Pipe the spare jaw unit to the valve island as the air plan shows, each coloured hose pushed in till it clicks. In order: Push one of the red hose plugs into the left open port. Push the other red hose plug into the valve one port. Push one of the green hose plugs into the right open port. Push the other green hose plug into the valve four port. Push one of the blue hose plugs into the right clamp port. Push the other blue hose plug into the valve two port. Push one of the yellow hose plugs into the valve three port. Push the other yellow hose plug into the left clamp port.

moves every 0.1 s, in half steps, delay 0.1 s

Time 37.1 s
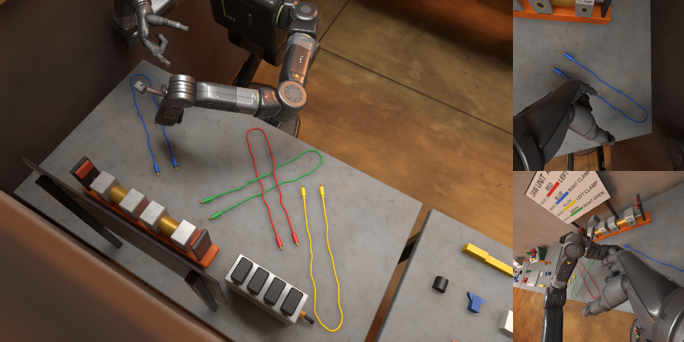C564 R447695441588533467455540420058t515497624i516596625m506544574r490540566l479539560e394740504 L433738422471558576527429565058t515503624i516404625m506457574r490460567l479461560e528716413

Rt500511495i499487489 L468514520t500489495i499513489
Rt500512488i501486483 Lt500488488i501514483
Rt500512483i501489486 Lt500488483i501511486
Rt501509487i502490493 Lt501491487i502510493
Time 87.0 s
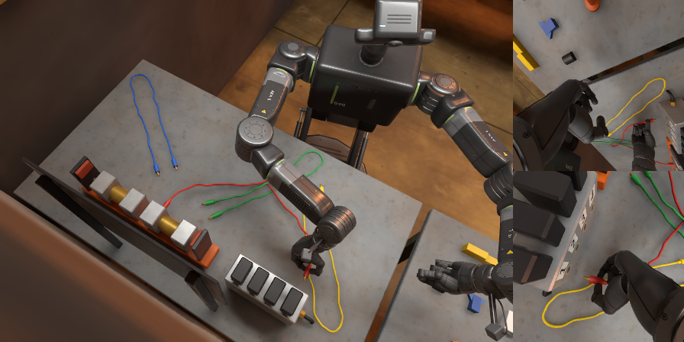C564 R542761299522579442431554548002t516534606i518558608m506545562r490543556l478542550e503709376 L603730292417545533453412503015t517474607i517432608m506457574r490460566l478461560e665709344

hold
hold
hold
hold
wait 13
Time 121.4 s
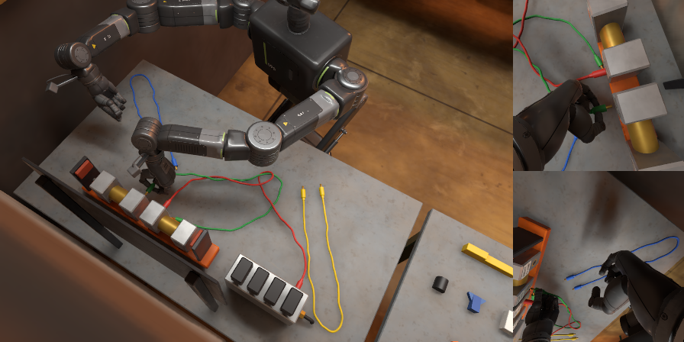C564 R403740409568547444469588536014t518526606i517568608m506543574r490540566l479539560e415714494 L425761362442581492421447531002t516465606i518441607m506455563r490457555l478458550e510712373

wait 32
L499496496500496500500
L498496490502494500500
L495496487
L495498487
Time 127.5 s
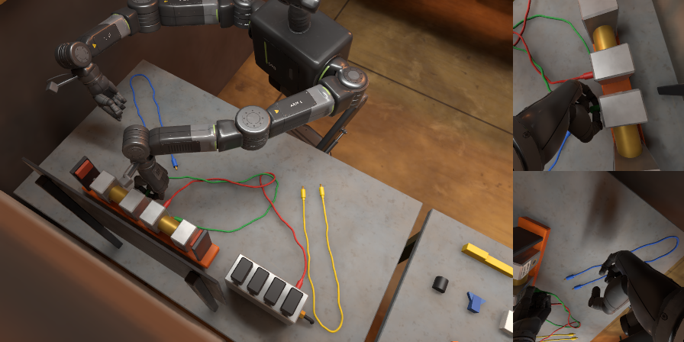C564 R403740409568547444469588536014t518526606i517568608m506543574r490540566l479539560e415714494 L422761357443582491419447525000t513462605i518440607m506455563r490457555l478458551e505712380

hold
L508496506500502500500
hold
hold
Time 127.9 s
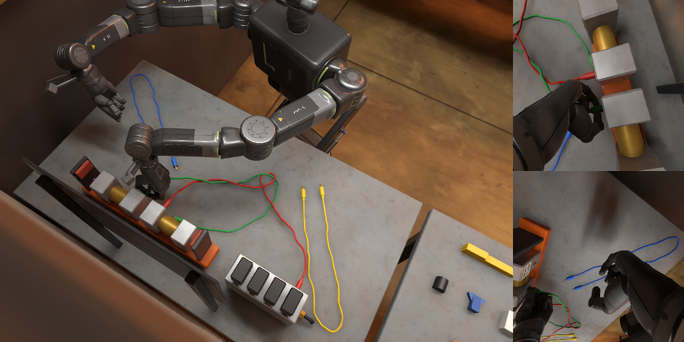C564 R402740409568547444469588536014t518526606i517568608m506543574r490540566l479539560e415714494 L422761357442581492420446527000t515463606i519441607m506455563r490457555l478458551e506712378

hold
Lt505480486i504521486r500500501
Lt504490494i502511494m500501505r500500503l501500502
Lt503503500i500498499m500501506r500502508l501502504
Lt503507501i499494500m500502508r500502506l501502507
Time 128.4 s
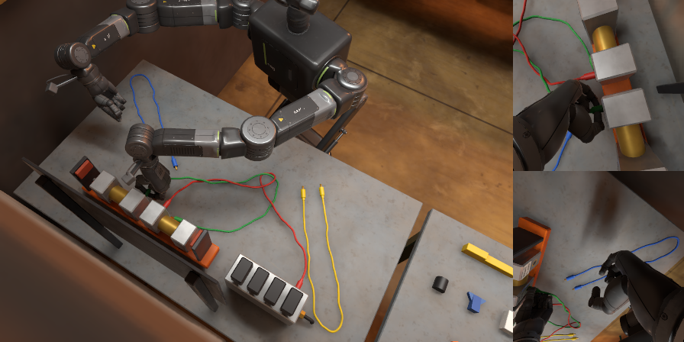C564 R403740409568547444469588536014t518526606i517568608m506543574r490540566l479539560e415714495 L422761357443581492420446527001t515464606i519441608m506456565r490457557l478459552e507712378

Lt502508502i498493500m500501507
Li498494500r500500502
Lt500502500i499498500r500500502l500500502
Lt500499499r500500502
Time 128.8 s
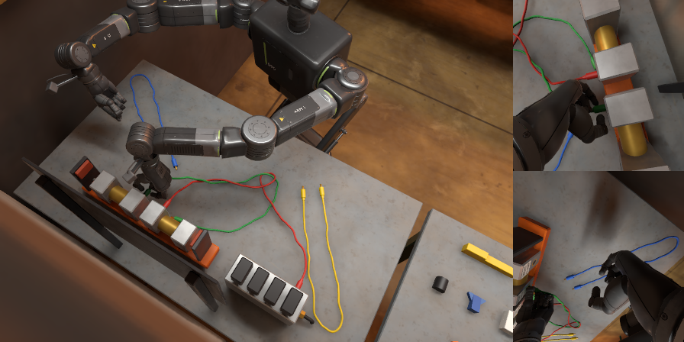C564 R403740409568547444469588536014t518526606i517568608m506543574r490540566l479539560e415714494 L423761358442581492420446527012t518473607i517434608m506457573r490459563l478461558e507712378

L510488500i500501500r500500502
L523468501i500501500r500501502
L537450510t500503500i500498500
L547440528
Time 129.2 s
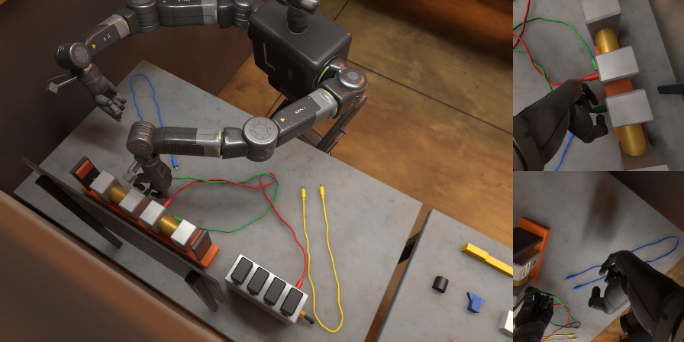C564 R403740409568547444469588536014t518526606i517568608m506543574r490540566l479539560e415714494 L425757358442581492420446527011t518471606i517434608m506457574r490459566l478461559e510709374

L548442540
L540450540
L534464525500504498500
L535480502497512495500
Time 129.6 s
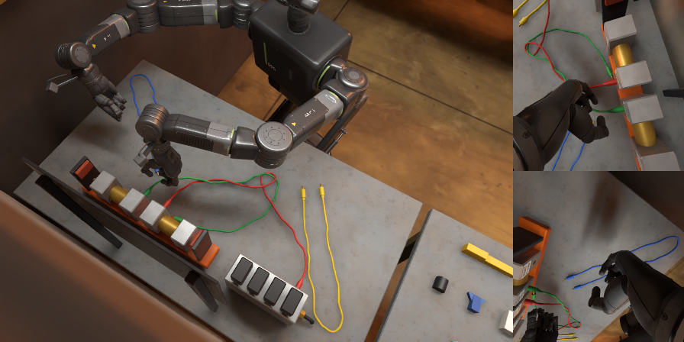C564 R403740409568547444469588536014t518526606i517568608m506543574r490540566l479539560e415714494 L433746365442581491420446528015t518474606i517432608m506457574r490460566l478461559e516704368

L543486480494522491500e532474476
L553488470491528488500e543468472
L562486465489532486500e550478466
L564490465487534487500e555490463
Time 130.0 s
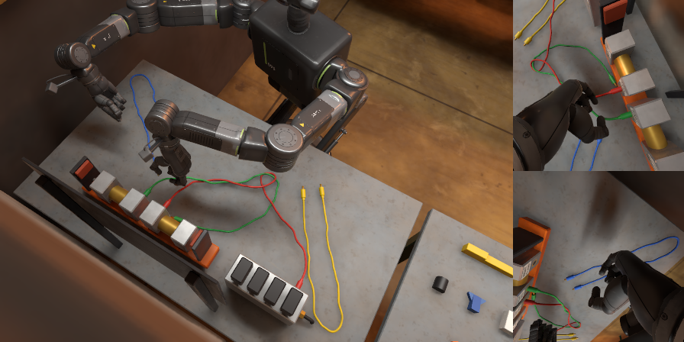C564 R403740409568547444469588536014t518526606i517568608m506543574r490540566l479539560e415714494 L442744361447584496423453543015t518474606i517432608m506457574r490460566l478461559e525699361

L561490463485534489500
L560492466485534489500
L562496465486532491500
L564500465484532491500
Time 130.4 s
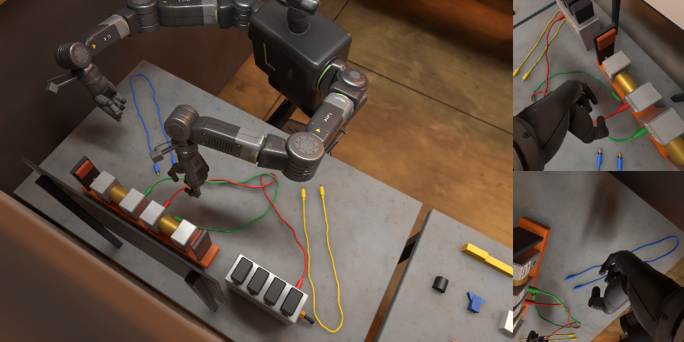C564 R403740409568547444469588536014t518526606i517568608m506543574r490540566l479539560e415714494 L455743354453588499433465565015t518474606i517432608m506457574r490460566l478461559e538697354

L562504465484534491500
L562506465484534493500
L562508465483534496500
L562512467483532496500
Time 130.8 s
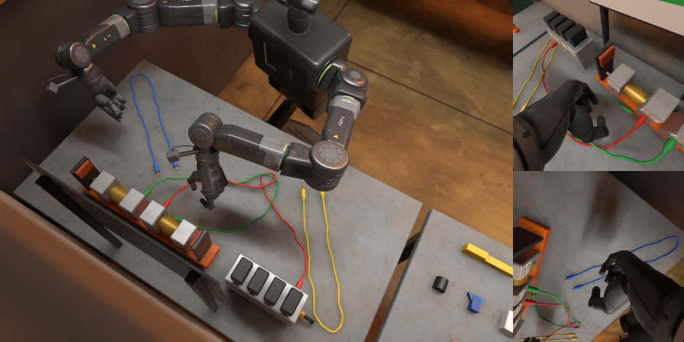C564 R403740409568547444469588536014t518526606i517568608m506543574r490540566l479539560e415714494 L467744347457590500449476582015t518474606i517432608m506457574r490460566l478461559e553698348

L564516467483534496500
L562518467483534498500
L562522467481532498500
L562524467482532500500
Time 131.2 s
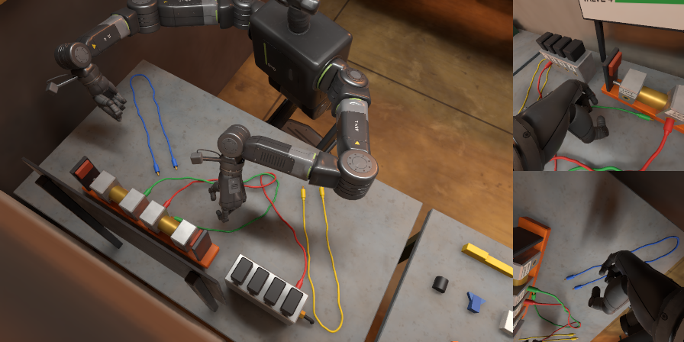C564 R403740409568547444469588536014t518526606i517568608m506543574r490540566l479539560e415714494 L480748340459591499470488595015t518474606i517432608m506457574r490460566l478461559e571701345

L555532469484530502500
L539544473486526501500
L520554481490518500500
L500554492
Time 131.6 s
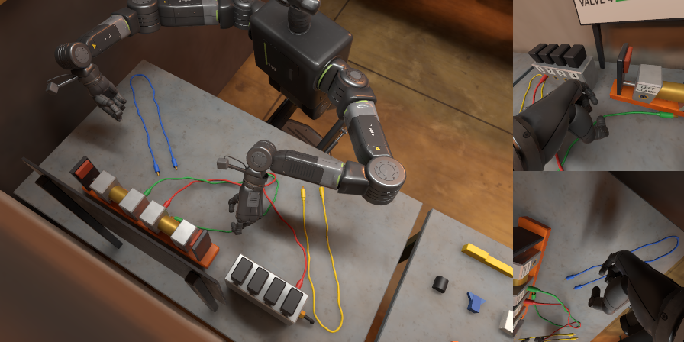C564 R403740409568547444469588536014t518526606i517568608m506543574r490540566l479539560e415714494 L489756333458591497490499599015t518474606i517432608m506457574r490460566l478461559e585708344

L494542499
L494520501
hold
hold
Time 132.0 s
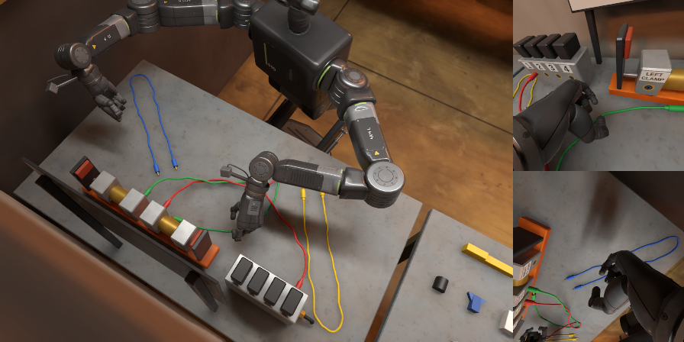C564 R403740409568547444469588536014t518526606i517568608m506543574r490540566l479539560e415714494 L488763333458591497492500600015t518474606i517432608m506457574r490460566l478461559e584710344

hold
L494502499500510500500
L485510495498520500500t500497500i500503500
L480518494498524500500t500497499i500502499
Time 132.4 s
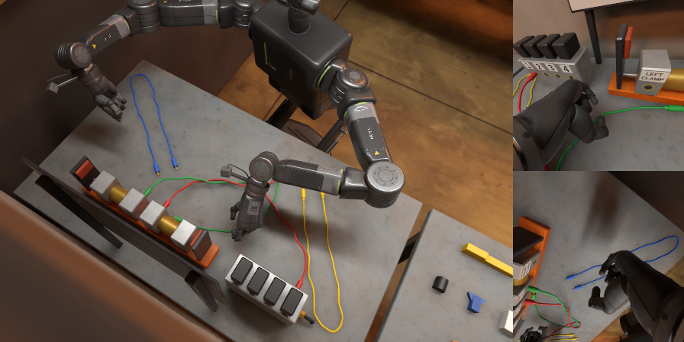C564 R403740409568547444469588536014t518526606i517568608m506543574r490540566l479539560e415714494 L487763332458591498496500600015t518474606i517432608m506457574r490460566l478461559e584711344

L479524497500524500500t500490496i501510496m500500498r500500498l501500498
L483530498500516500500t500497500i500503500m500500501r499500500l501500500
L486534501t500494498i501507498m500500499r500500499l501500499
L492534502t500504502i500498502m500500502r500500501l500500501
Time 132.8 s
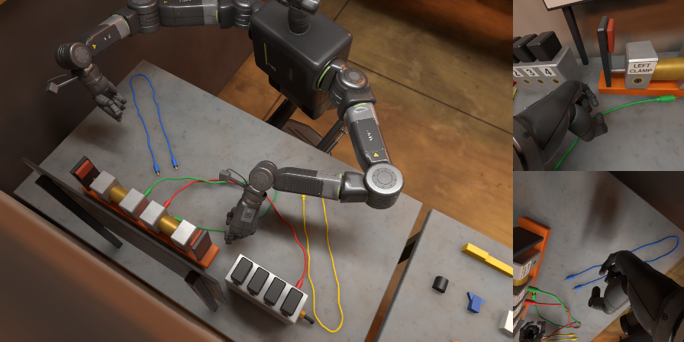C564 R403740409568547444469588536014t518526606i517568608m506543574r490540566l479539560e415714494 L483769332458591504510500600005t518468605i518438606m506457573r490460565l479461559e583713344

L497526503t500501500i500502500m500499500
L500516502t500502502i499497502m500499501
Lt500500501
Lm500500501
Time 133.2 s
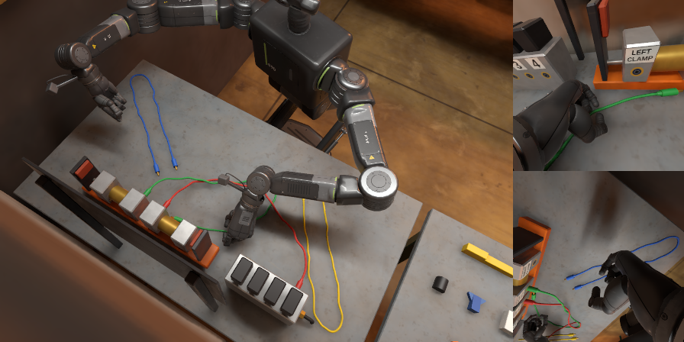C564 R403740409568547444469588536014t518526606i517568608m506543574r490540566l479539560e415714494 L482774332458591504510500600006t518469606i518438607m506456574r490460566l479461559e582715344

Lt500498500i500503500
Lt500495500i501505500
hold
Li501505500
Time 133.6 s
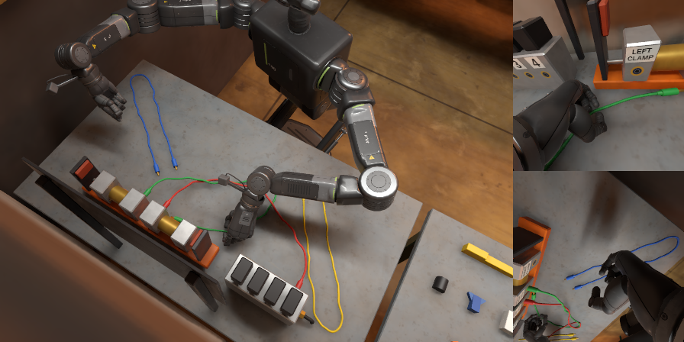C564 R403740409568547444469588536014t518526606i517568608m506543574r490540566l479539560e415714494 L483774332458591504510500600001t518465606i519441608m506456574r490460566l479461559e582715344

Li500505500
Li500505500
Lt500499501i501505500
Lt500498500i501505499
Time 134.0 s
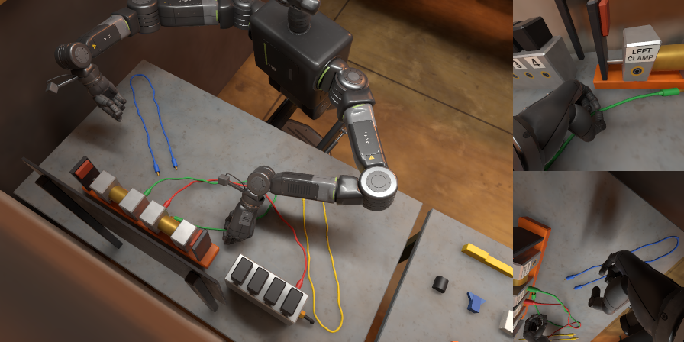C564 R403740409568547444469588536014t518526606i517568608m506543574r490540566l479539560e415714494 L482774332458591504509500600000t518463606i519446608m507456574r490460566l479461559e582715344

Lt500497500i501505499
Lt499495500i500505498
Lt500497498
Lt501487492i503513491m500500497r500500498l500500498
Lt503479485i505520483r500500497
Lt504475481i506523479m500500497l501500497
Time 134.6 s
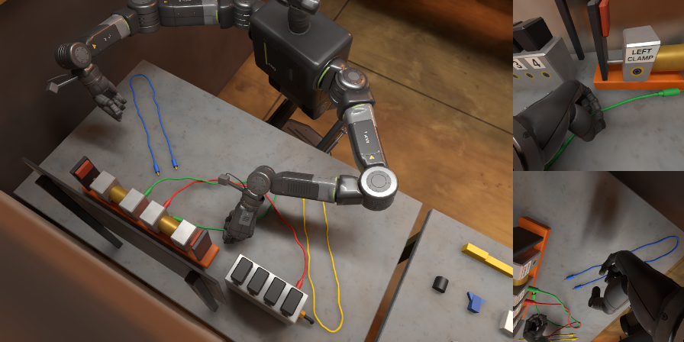C564 R403740409568547444469588536014t518526606i517568608m506543574r490540566l479539560e415714494 L482774332458591504510500600000t518463607i519448609m507456573r490460565l478461558e582715344

L503498503i506523480m500500497r500500497
L513496505m500500497r500500497l501499498
L524492507t503477484i505521482m500500497l501499498
L530488507t502481487i504518485m500500497r500500497l500500498
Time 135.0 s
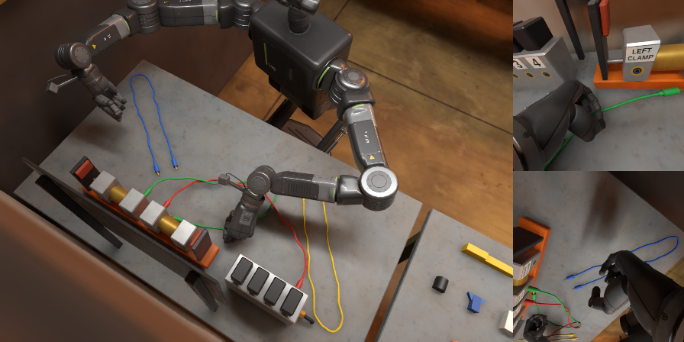C564 R403740409568547444469588536014t518526606i517568608m506543574r490540566l479539560e415714494 L484774332458591504509500600000t518462607i519448609m507456569r490460561l479460556e584715344

L530488507t501485491i503515489m500500497l500500498
L529488510t501487492i503513491m500500497r500499497l500500498
L531490509m500500497r500499497l500499498
L539490510m500500497l500499498
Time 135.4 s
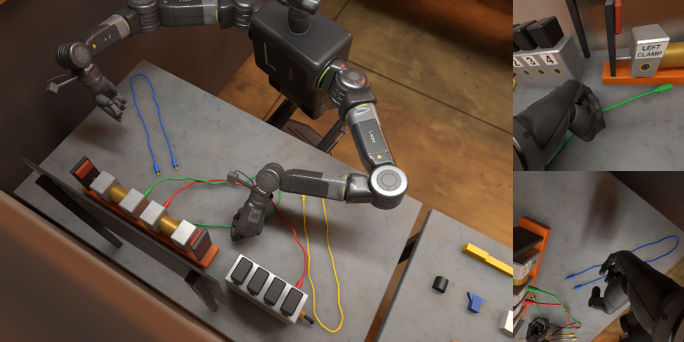C564 R403740409568547444469588536014t518526606i517568608m506543574r490540566l479539560e415714494 L490772334458591504510500600000t518463607i519448609m507456566r490460558l479460553e591715345

L546490512m500499498r500499498
L551490515m500499498l500499499
L553492515r499498499
L553492515
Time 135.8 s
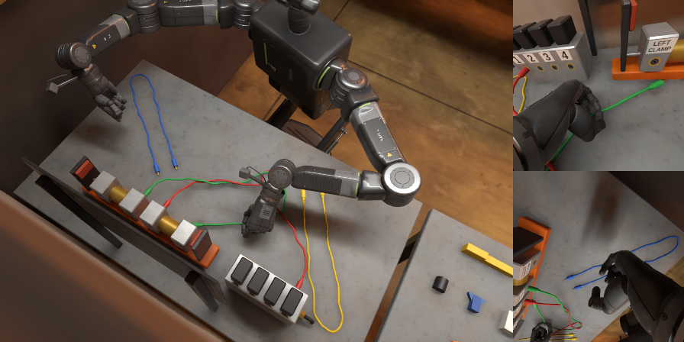C564 R403740409568547444469588536014t518526606i517568608m506543574r490540566l479539560e415714494 L499771336458591503509501600000t518463607i519448609m507455563r490459556l478458551e601716348

L551492515
L551492515
L551492515
L551492515
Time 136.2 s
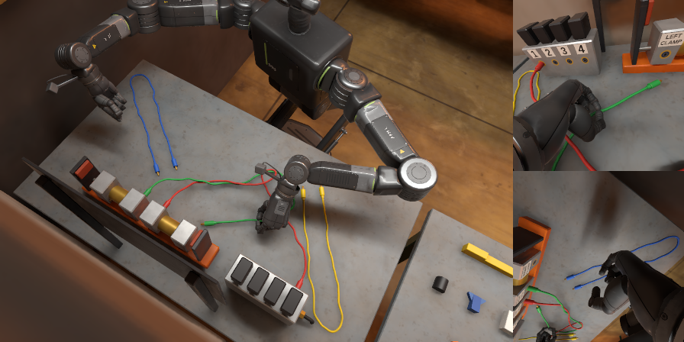C564 R403740409568547444469588536014t518526606i517568608m506543574r490540566l479539560e415714494 L510769339458591503509501600000t518463607i519448609m507455562r490457556l478458551e612717353

L548494514
L541496511
L535498510
L531498509
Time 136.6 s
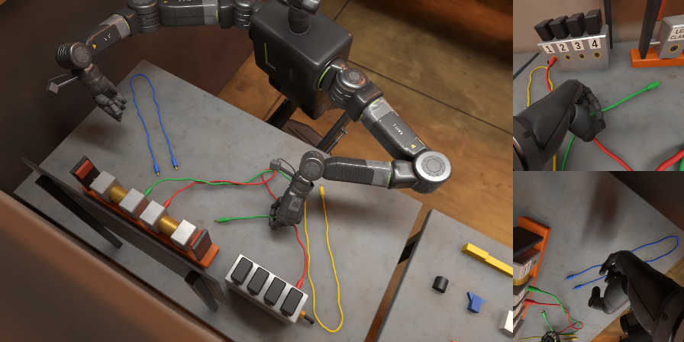C564 R403740409568547444469588536014t518526606i517568608m506543574r490540566l479539560e415714494 L519769341458591504510500600000t518463607i519448609m507455562r490457556l478458551e621718358

L527498508t501487493
L518498506t501493495i502506494m500500502r500501502l500501501
Lt500504500i500493498m500501504r500502506l501501502
Lt499512500i498484499m499501510l501502507
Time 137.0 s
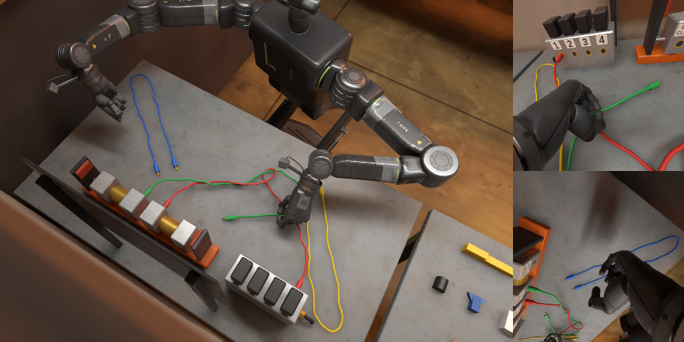C564 R403740409568547444469588536014t518526606i517568608m506543574r490540566l479539560e415714494 L523769342458591504510500600000t518462607i520447609m507455563r490458557l478459552e625718361

Lt499515501i497482500m499500508l501502505
Li497486500m500500506r500500502l500501503
Lt500504500i499495500m500500504r500500502l500500502
Ll500500502
